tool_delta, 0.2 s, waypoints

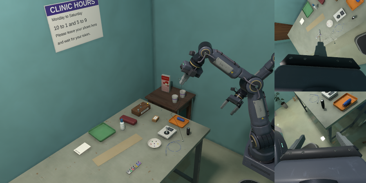R 614 1041 1430, -69 65 -32, -29 16 94, 110. L 211 614 1132, -47 87 15, 89 46 8, 0. Base. Camera 1994, -3 50 86, 100 7 0

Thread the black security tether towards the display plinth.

R500499500500500500500 L499500500 B503497501
